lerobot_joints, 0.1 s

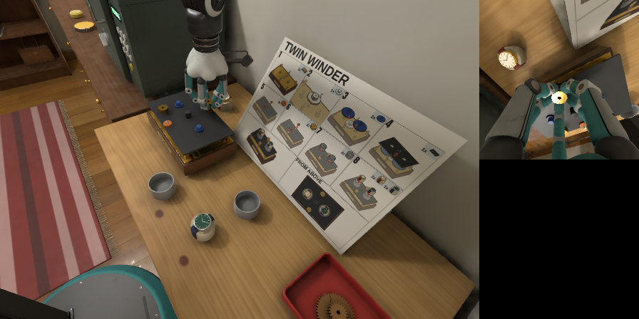R joints -28 59 84 0 37 -166, 588 284 105, 0 0 -100, -97 -24 0, 20, tips 0 -17 146, 16 -5 147, 11 15 146, -11 15 147, -17 -6 146. Torso joints 861. Camera 396 -240 505, 33 57 -76, 89 -45 5
{"j1.pos": -28.1, "j2.pos": 58.8, "j3.pos": 84.3, "j4.pos": 0.1, "j5.pos": 36.6, "j6.pos": -166.2, "grip.pos": 13, "thumb_x.pos": 0.0, "thumb_y.pos": -16.6, "thumb_z.pos": 145.7, "index_x.pos": 16.3, "index_y.pos": -5.2, "index_z.pos": 146.5, "middle_x.pos": 10.9, "middle_y.pos": 15.3, "middle_z.pos": 146.3, "ring_x.pos": -10.9, "ring_y.pos": 15.1, "ring_z.pos": 146.6, "little_x.pos": -17.2, "little_y.pos": -5.5, "little_z.pos": 146.4, "t1.pos": 861.2}

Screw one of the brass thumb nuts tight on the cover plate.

{"j1.pos": -28.6, "j2.pos": 57.2, "j3.pos": 85.9, "j4.pos": 0.1, "j5.pos": 36.6, "j6.pos": -165.6, "grip.pos": 3, "thumb_x.pos": 0.0, "thumb_y.pos": -10.0, "thumb_z.pos": 141.8, "index_x.pos": 4.0, "index_y.pos": -1.1, "index_z.pos": 139.8, "middle_x.pos": 1.3, "middle_y.pos": 5.4, "middle_z.pos": 139.5, "ring_x.pos": -2.0, "ring_y.pos": 5.1, "ring_z.pos": 140.3, "little_x.pos": -5.9, "little_y.pos": -0.3, "little_z.pos": 140.3, "t1.pos": 861.2}
